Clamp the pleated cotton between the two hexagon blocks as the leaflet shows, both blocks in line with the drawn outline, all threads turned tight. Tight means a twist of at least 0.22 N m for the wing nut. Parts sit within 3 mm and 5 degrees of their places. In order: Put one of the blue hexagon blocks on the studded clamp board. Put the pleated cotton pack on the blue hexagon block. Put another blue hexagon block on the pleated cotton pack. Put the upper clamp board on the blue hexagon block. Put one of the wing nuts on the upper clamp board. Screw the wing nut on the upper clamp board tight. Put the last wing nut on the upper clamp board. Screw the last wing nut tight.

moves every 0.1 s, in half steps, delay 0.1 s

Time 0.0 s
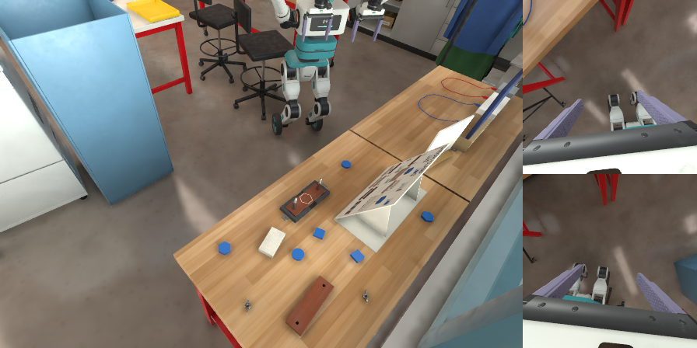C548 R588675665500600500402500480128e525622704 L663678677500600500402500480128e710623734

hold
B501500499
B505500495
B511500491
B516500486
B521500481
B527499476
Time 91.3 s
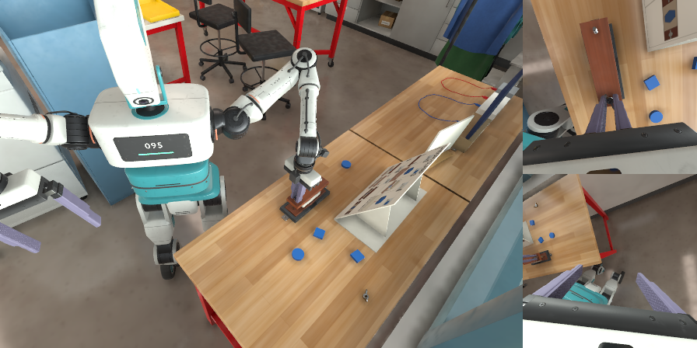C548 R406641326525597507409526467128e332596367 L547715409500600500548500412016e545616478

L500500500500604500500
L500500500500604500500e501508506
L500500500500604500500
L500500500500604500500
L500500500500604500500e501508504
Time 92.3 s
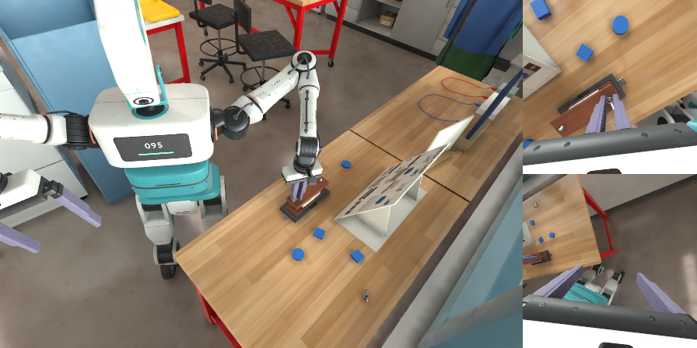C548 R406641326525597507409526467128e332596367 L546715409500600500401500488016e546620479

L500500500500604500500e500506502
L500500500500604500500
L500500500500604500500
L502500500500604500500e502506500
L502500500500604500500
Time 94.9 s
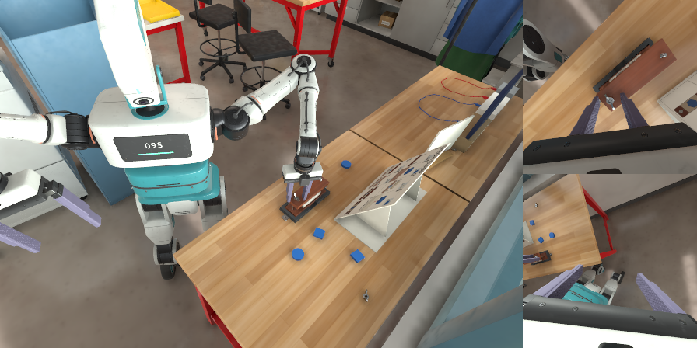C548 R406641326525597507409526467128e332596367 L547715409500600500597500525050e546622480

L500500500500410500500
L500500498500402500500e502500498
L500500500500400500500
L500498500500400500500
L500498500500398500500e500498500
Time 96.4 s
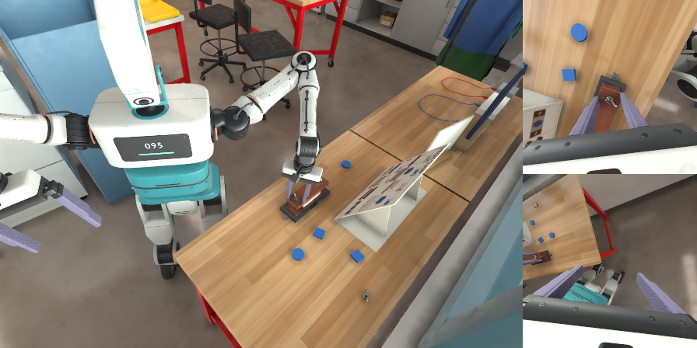C548 R406641326525597507409526467128e332596367 L547715409500600500401500513050e546619479

L500500500500400500500
L500500500500402500500
L500500500500418500500e500500500
L500500500500440500460
L500500500500466500460
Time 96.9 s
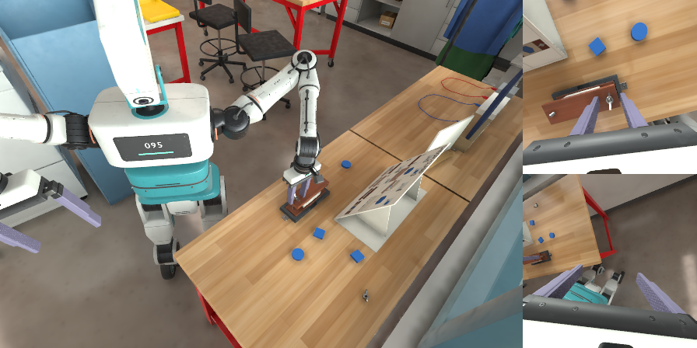C548 R406641326525597507409526467128e332596367 L547715409500600500425500434050e546618478

L500500500500488500460
hold
L500500500500500500463
hold
hold
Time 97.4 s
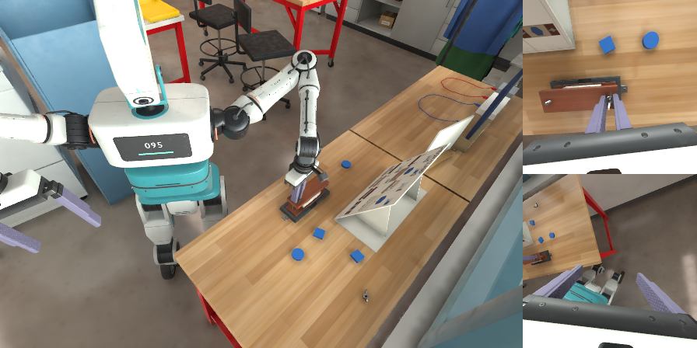C548 R406641326525597507409526467128e332596367 L547715409500600500432500427016e546618478

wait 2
L500500500500524500500
L500500500500552500500
L500500500500574500500
L500500500500590500500e500508502
L500500500500600500500
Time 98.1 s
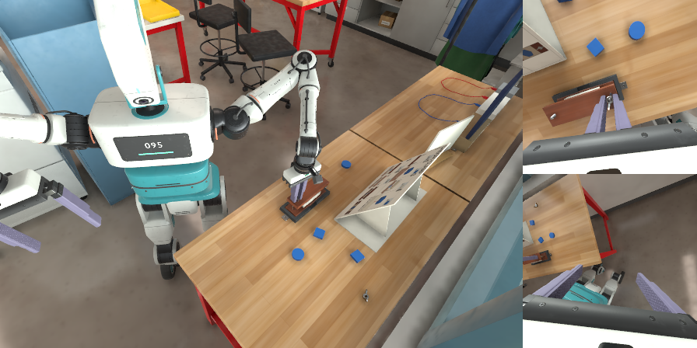C548 R406641326525597507409526467128e332596367 L547715409500600500408500461016e546619479

L500500500500602500500
L500500500500600500500e500508502
L500500500500600500500
L498500500500600500500
L498500500500600500500e500506502
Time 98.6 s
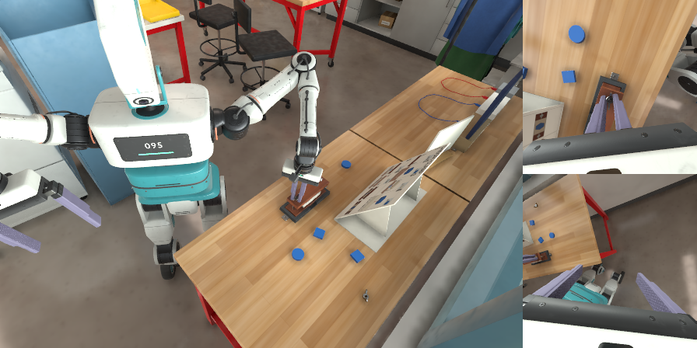C548 R406641326525597507409526467128e332596367 L547715409500600500415500552016e546620479

L500500500500600500500
L500500500500600500500
L500500500500600500500e502508498
L500500500500602500500
L500500500500602500500
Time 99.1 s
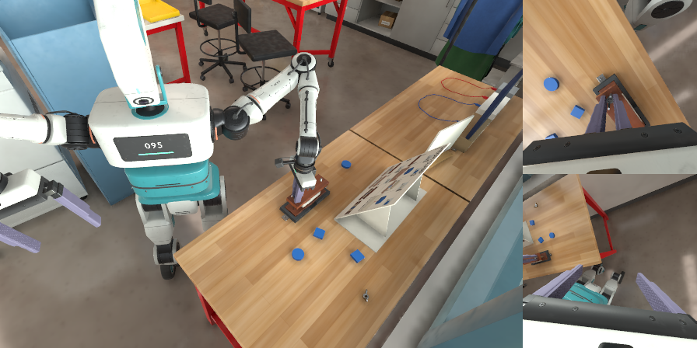C548 R406641326525597507409526467128e332596367 L547715409500600500492500600016e546621480

L500500500500600500500
L500500500500600500500e501508504
L500500500500600500500
L500500500500600500500
L500500500500598500500
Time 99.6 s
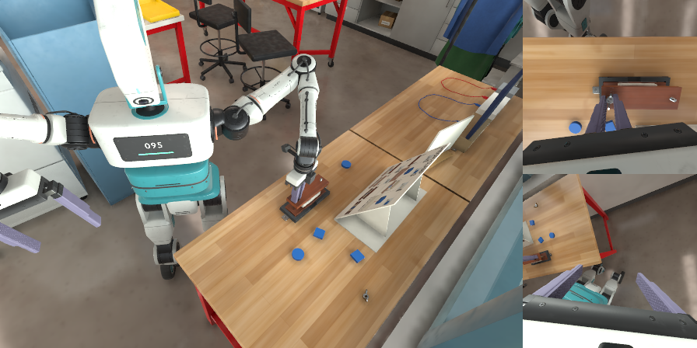C548 R406641326525597507409526467128e332596367 L546715409500600500576500565016e546622480

L500500500500582500500e500506502
L500500500500562500534
L502500500500534500500
hold
hold
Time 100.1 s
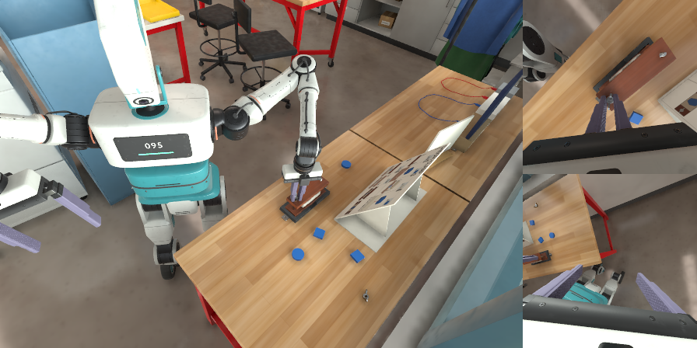C548 R406641326525597507409526467128e332596367 L547715409500600500599500513016e546623480

L500500500
hold
L500500500500496500500
L500500500500476500500
L500500500500452500500
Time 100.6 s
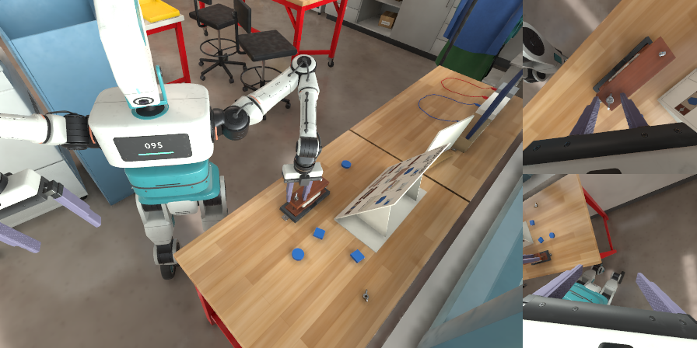C548 R406641326525597507409526467128e332596367 L547715409500600500599500517050e546623480

L500500500500426500500e500500500
L500500500500406500500
L500500500500398500500
L500500500500398500500e500498500
L500500500500398500500
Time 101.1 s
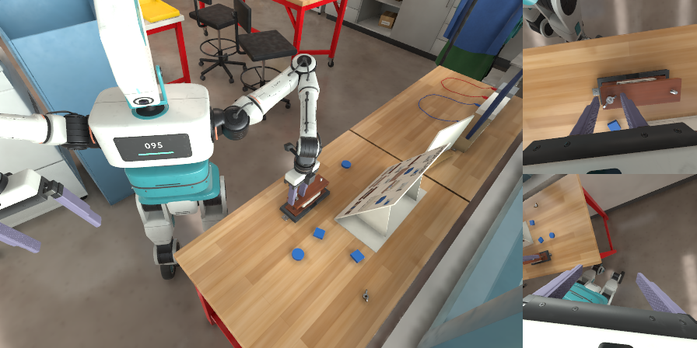C548 R406641326525597507409526467128e332596367 L547715409500600500557500582050e546622480

L500500500500396500500
L500500500500396500500e500498498
L500500500500396500500
L500500500500396500500
L500500500502398500500e502498500
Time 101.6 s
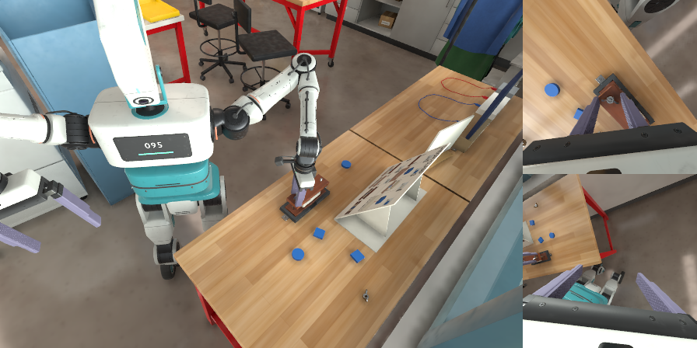C548 R406641326525597507409526467128e332596367 L547715409500600500464500593050e546620479

L498500500502398500500
L500500500500396500500
L500500500500396500500e500496498
L500500500500398500500
L500500500500398500500
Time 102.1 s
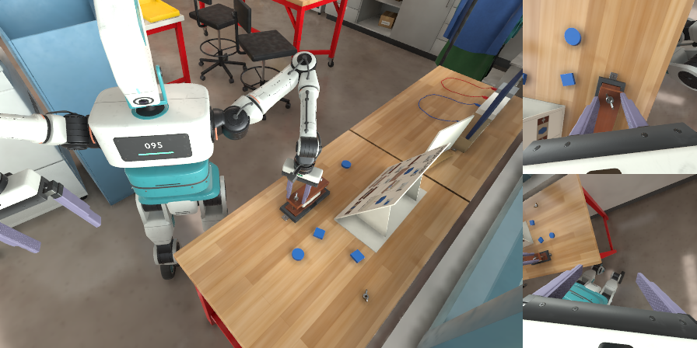C548 R406641326525597507409526467128e332596367 L547715409500600500401500514050e546620479

L500500500500396500500e500498498
L500500500500396500500
L500500500500396500500
L500500500500396500500e500496498
L500500500500398500500
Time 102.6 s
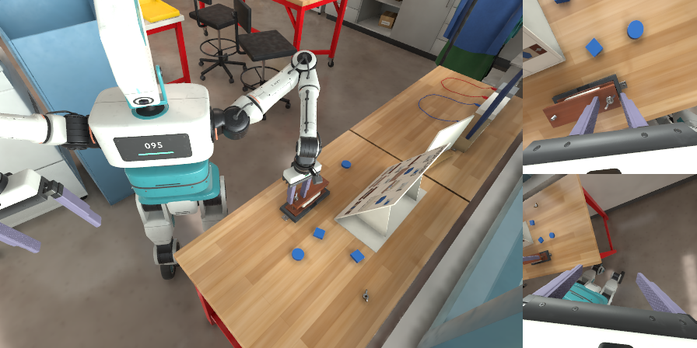C548 R406641326525597507409526467128e332596367 L547715409500600500426500432050e546618478

L500500500500398500500
L500500500500396500500e500496498
L500500500500396500500
L500500500500398500500
L500500500500398500500e498494500
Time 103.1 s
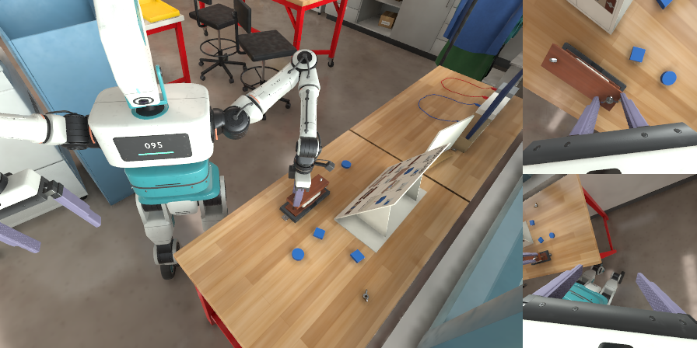C548 R406641326525597507409526467128e332596367 L547715409500600500514500401050e546616477

L500500500500396500500
L500500500500396500500
L500500500500400500500e498496500
L500500500500416500500
L500500500500438500460
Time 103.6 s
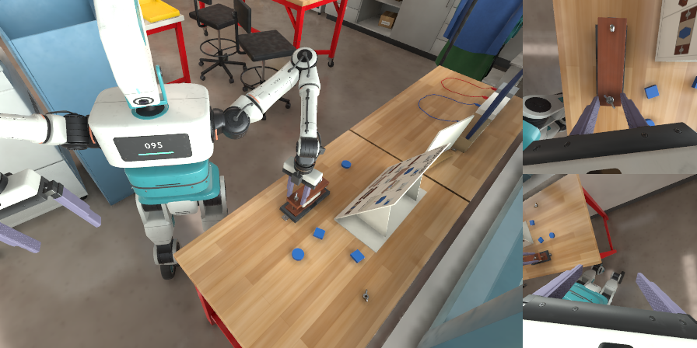C548 R406641326525597507409526467128e332596367 L547715409500600500589501453050e545615477

L500500500500466498460
L500500500500488498460
L500500500500498500500
L500500500500500500460
L500500500500500500480
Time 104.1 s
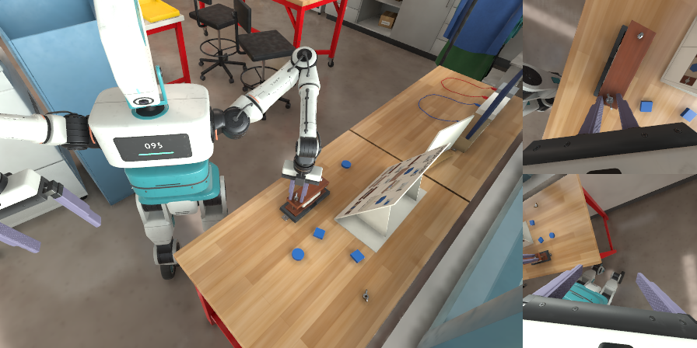C548 R406641326525597507409526467128e332596367 L547715409500600500597500474017e545614476

hold
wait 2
L500500500500524500500
L500500500500552500500
L500500500500578500500e501510506
L500500500500594500500
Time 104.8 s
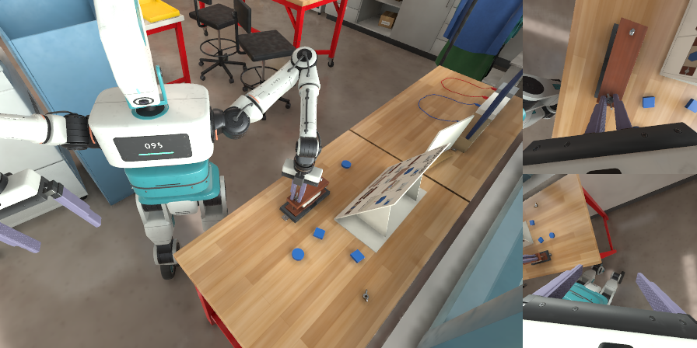C548 R406641326525597507409526467128e332596367 L547715409500600500587500450017e545615477

L500500500500602500500
L500500500500604500500
L500500500500604500500e503510504
L500500500500604500500
L500500500500604500500
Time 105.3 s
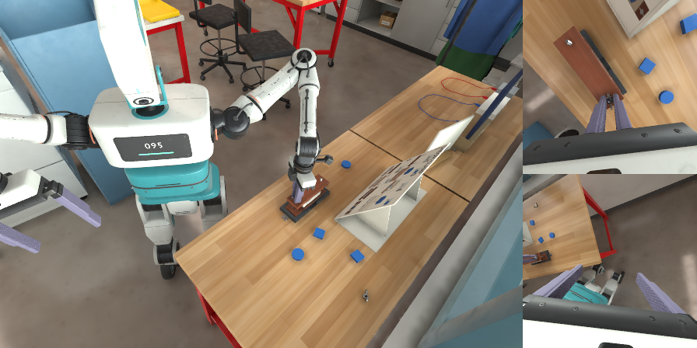C548 R406641326525597507409526467128e332596367 L547715409500600500509500400017e546617478

L500500500500604500500e500508502
L500500500500604500500
L500500500500604500500
L500500500500604500500e500508502
L500500500500602500500
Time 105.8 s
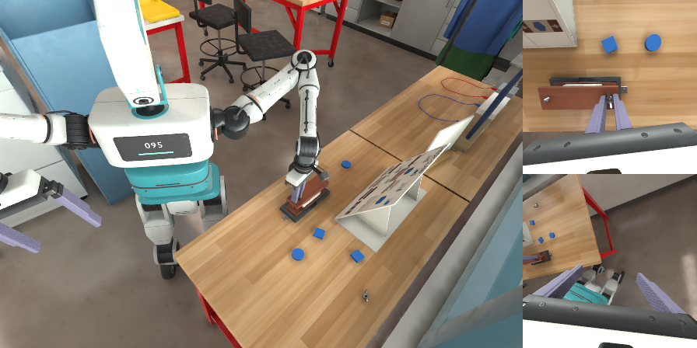C548 R406641326525597507409526467128e332596367 L547715409500600500422500437017e545618479

L500500500500602500500
L500500500500604500500e502508500
L500500500500604500500
L500500500500604500500
L500500500500604500500
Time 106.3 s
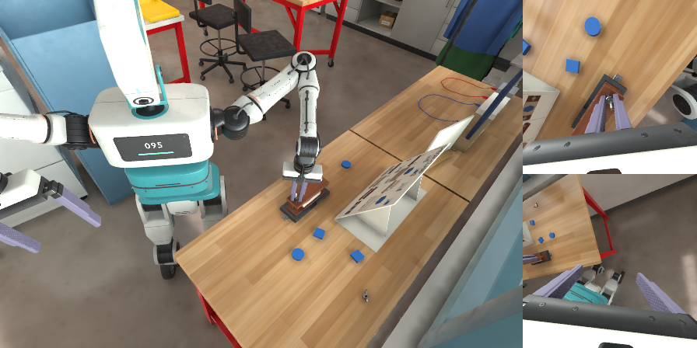C548 R406641326525597507409526467128e332596367 L547715409500600500404500528017e546620479

L500500500500604500500e502510500
L500500500500604500500
L500500500500604500500
L500500500500604500500
L500500500500604500500e500508502
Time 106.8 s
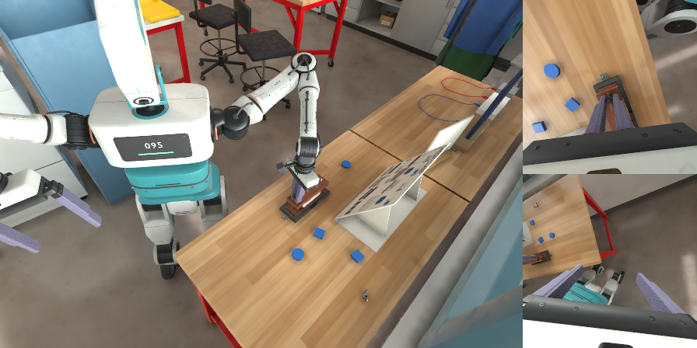C548 R406641326525597507409526467128e332596367 L547715409500600500470500595017e546621479

L500500500500604500500
L500500500500604500500
L500500500500604500500
L500500500500604500500e502508502
L500500500500604500500
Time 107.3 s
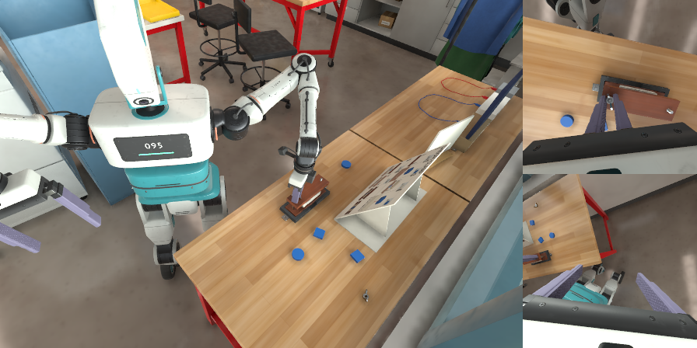C548 R406641326525597507409526467128e332596367 L547715409500600500562500578017e546622480

L500500500500600500500
L500500500500584500500
L500500500500562500533e500506502
L500500500500534500500
L500500500500512500500
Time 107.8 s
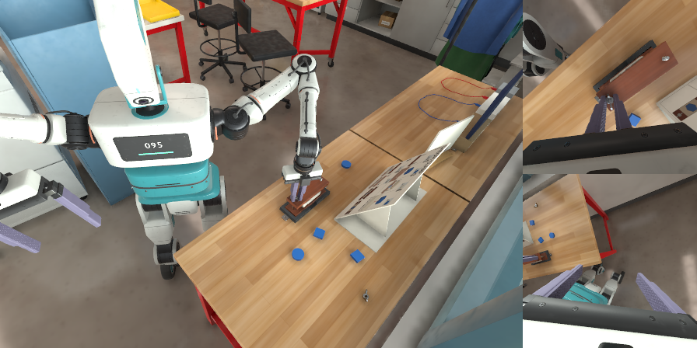C548 R406641326525597507409526467128e332596367 L547715409500600500599500514017e546623480

hold
hold
hold
L500500500500496500500
L500500500500476500500
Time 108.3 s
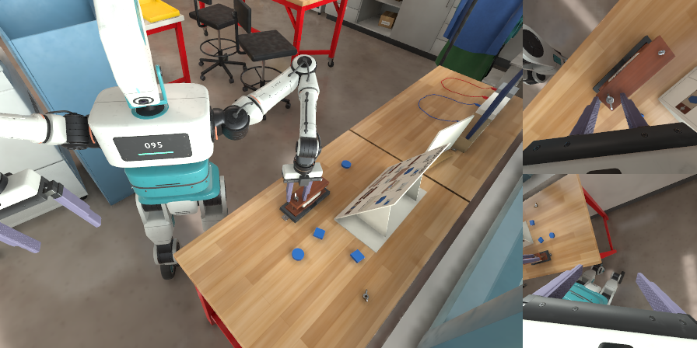C548 R406641326525597507409526467128e332596367 L547715409500600500599500512050e546623480

L500500500500452500500
L500500500500424500500
L500500500500406500500e500500498
L500498500500398500500
L500498500500396500500
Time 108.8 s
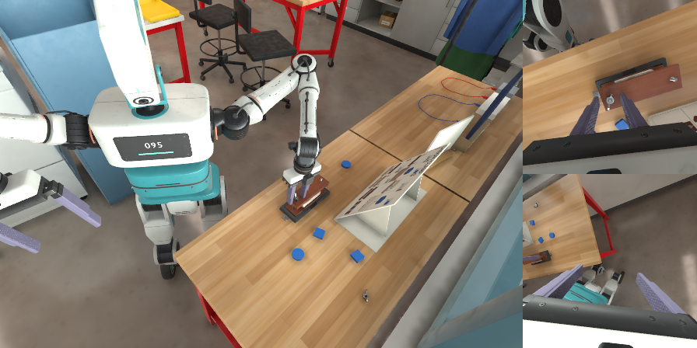C548 R406641326525597507409526467128e332596367 L546715409500600500573500568050e546622480

L500500500500396500500e500498500
L500500500500396500500
L500500500500396500500
L500500500500396500500e500498498
L500500500500396500500
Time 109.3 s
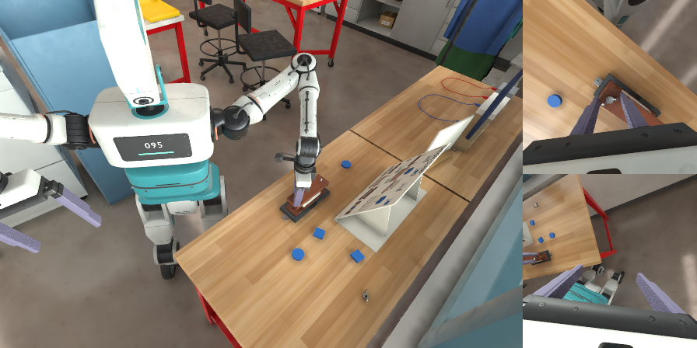C548 R406641326525597507409526467128e332596367 L547715409500600500484500599050e546621479

L500500500500396500500
L500500500500396500500e500498498
L500500500502396500500
L500500500502398500500
L500500500500398500500e500498498
